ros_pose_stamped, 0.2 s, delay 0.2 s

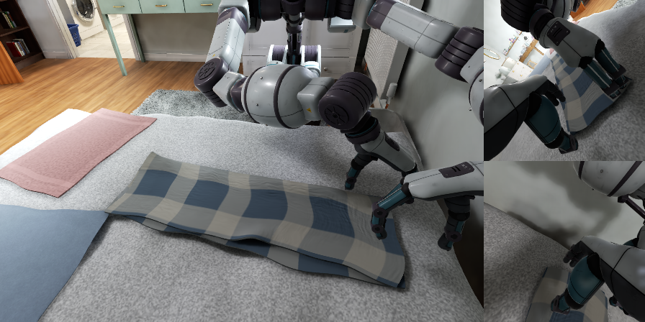R 852 258 70, -1 -5 -100, 10 99 -5, 90, tips 21 2 153, 30 113 155, 6 113 155. L 992 298 98, 24 -8 -97, 9 99 -5, 90, tips 21 -2 153, 30 -113 155, 6 -113 154. Camera 1357 73 544, -75 -20 -63, -22 97 -5
right_pose: {position: {x: 0.8517, y: 0.2585, z: 0.0702}, orientation: {x: -0.048, y: -0.998, z: 0.026, w: 0.003}}
right_gripper: {position: 0.0902}
right_thumb: {thumb_x: 0.0210, thumb_y: 0.0024, thumb_z: 0.1534}
right_index: {index_x: 0.0297, index_y: 0.1130, index_z: 0.1545}
right_middle: {middle_x: 0.0058, middle_y: 0.1130, middle_z: 0.1548}
left_pose: {position: {x: 0.9919, y: 0.2977, z: 0.0984}, orientation: {x: 0.044, y: 0.991, z: -0.033, w: 0.124}}
left_gripper: {position: 0.0902}
left_thumb: {thumb_x: 0.0212, thumb_y: -0.0024, thumb_z: 0.1532}
left_index: {index_x: 0.0299, index_y: -0.1129, index_z: 0.1546}
left_middle: {middle_x: 0.0057, middle_y: -0.1131, middle_z: 0.1543}

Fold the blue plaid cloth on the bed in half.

right_pose: {position: {x: 0.8499, y: 0.2547, z: 0.0314}, orientation: {x: -0.049, y: -0.998, z: 0.026, w: 0.003}}
right_thumb: {thumb_x: 0.0211, thumb_y: 0.0024, thumb_z: 0.1534}
right_index: {index_x: 0.0297, index_y: 0.1132, index_z: 0.1545}
right_middle: {middle_x: 0.0058, middle_y: 0.1132, middle_z: 0.1548}
left_pose: {position: {x: 0.9920, y: 0.2977, z: 0.0982}, orientation: {x: 0.044, y: 0.991, z: -0.033, w: 0.124}}
left_thumb: {thumb_x: 0.0213, thumb_y: -0.0024, thumb_z: 0.1533}
left_index: {index_x: 0.0298, index_y: -0.1128, index_z: 0.1545}
left_middle: {middle_x: 0.0057, middle_y: -0.1138, middle_z: 0.1543}
